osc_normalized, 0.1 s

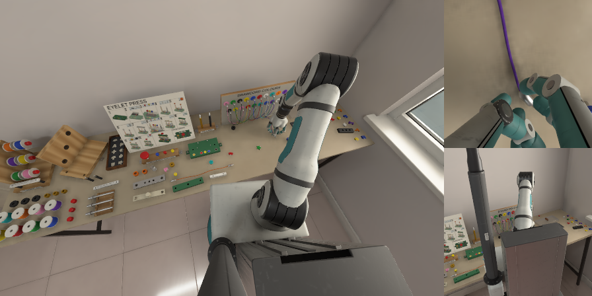R 552 -209 32, -2 -1 -100, -96 -29 2, 38, tips 0 28 100, 16 -5 146, 16 22 147, -15 22 147, -16 -5 147. Base. Camera 8 180 837, 48 -4 -88, -8 -100 0

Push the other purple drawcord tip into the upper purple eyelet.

[-0.001, -0.005, -0.025, 0.000, 0.000, 0.000, 0.51, 0.000, 0.000, 0.000, 0.000, 0.000, 0.000, 0.000, 0.000, 0.000, 0.000, 0.000, 0.000, 0.000, 0.000, 0.000, 0.000, 0.000, 0.000]
